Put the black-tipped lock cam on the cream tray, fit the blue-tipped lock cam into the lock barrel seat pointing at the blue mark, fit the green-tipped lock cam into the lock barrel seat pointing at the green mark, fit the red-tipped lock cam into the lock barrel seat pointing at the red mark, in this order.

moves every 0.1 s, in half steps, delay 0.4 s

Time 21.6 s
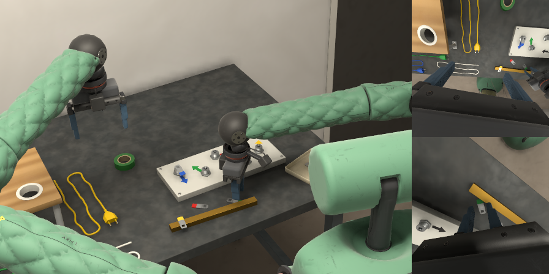C536 R500809606500600500470500405028e626743614 L417744595500600500595500531110e375706477

hold
R502498499
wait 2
R502496499
R500496500499500503472
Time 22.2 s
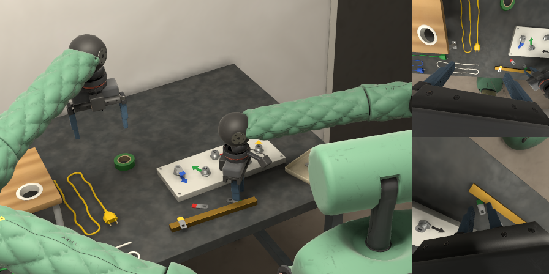C536 R500809606501600500470500405028e626743614 L417744595500600500595500531110e375706477

R492498502504500512500
R486500503506500521500
R482504505508498525500e517522498 Le503502514
R483510506507498523500
R490516503505500513500
R497522499501500506500
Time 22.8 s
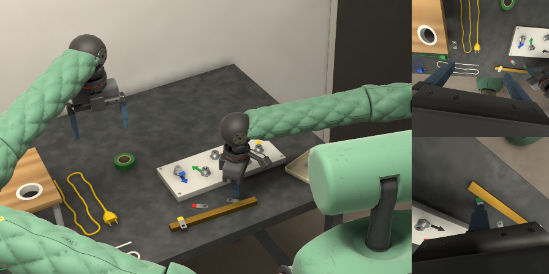C536 R499809606495600502470500405000e627744614 L417744595500600500595500531110e375706477

R499518498
R502512499501500502500
R501504497
R502502499
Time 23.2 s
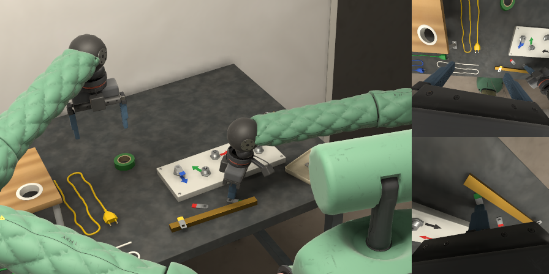C536 R496812607482598506471500404000e631748614 L417744595500600500595500531110e374706477

R501502502
R500502504
R498502510
R496502515
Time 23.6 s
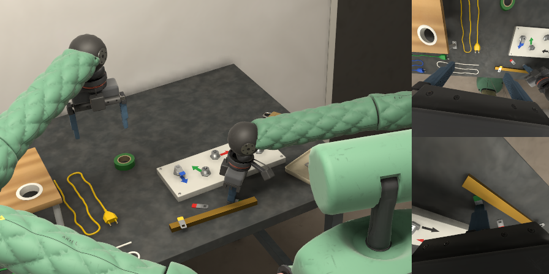C536 R495814607481598506471500404000e631750614 L417744595500600500595500531110e375706477

R496502518
R497502517
R498502514
R499502507
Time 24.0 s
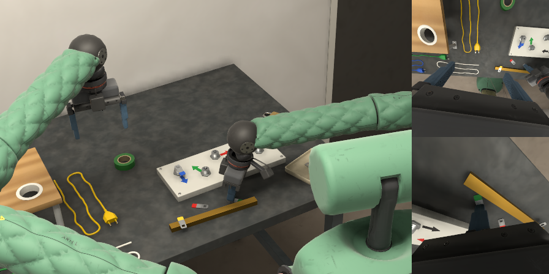C536 R495814609481598506471500404000e631750614 L417744595500600500595500531110e375706477

R500494504
R503486501500500500500
R512474496497500490500
R521466492495500480528
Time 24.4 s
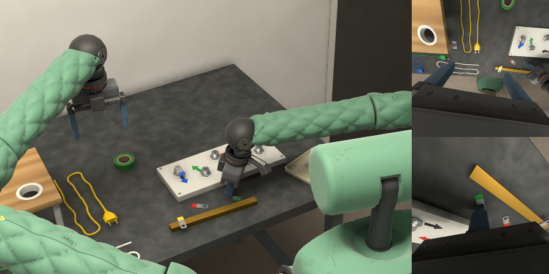C536 R494814612481598505471500404000e630750614 L417744595500600500595500531110e375706477

R525472487494500474500
R523486488493500477500e468478503 Le502504513
R516492492495500485500
hold
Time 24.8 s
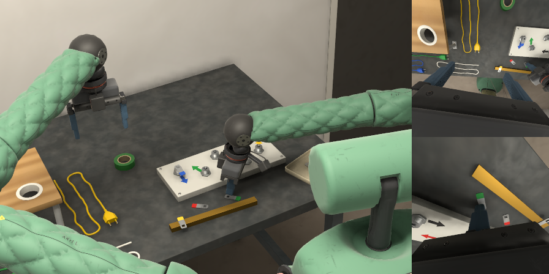C536 R495811612486599504471500404000e629749614 L417744595500600500595500531110e375706477

hold
hold
hold
hold
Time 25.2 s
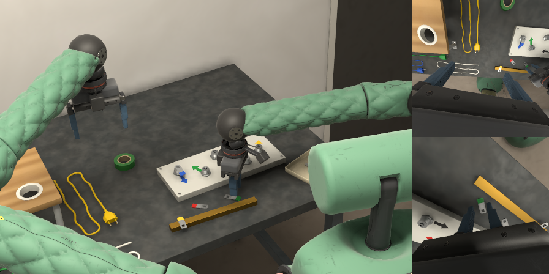C536 R499809610500600500471500404028e625743614 L417744595500600500595500531110e374706477

R501506497500500500497
R500514496500502500500
R502520495
R503522496
R501520497
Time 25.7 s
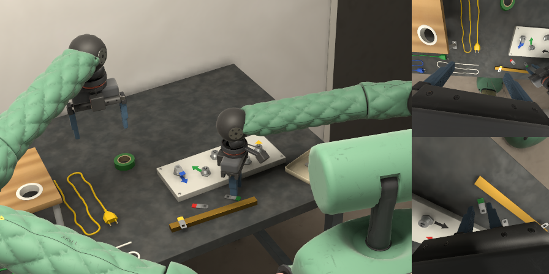C536 R499809610500600500471500404028e625743614 L417744595500600500595500531110e374706477

R501512497
R502506499
hold
hold
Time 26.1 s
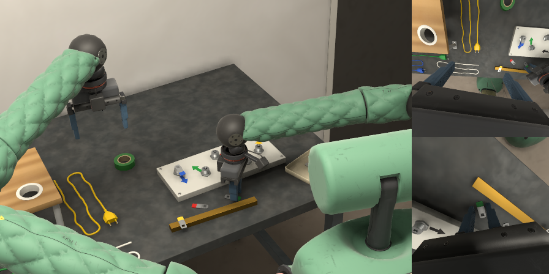C536 R499814610500600500470500405025e625745615 L417744595500600500595500531110e374706477

R504498498500500500475
hold
hold
hold
hold
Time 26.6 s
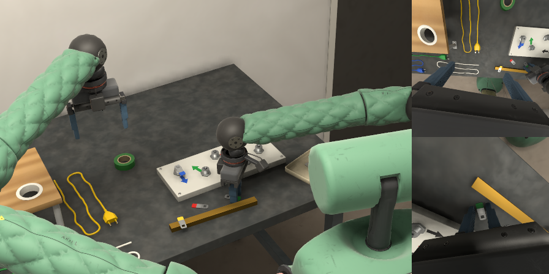C536 R498815610500600500470500405025e624747615 L417744595500600500595500531110e374706477

hold
R501490497
R501480497
R502454499
R502432499500504500500e496468500
R499424503503512501500 Le505498513
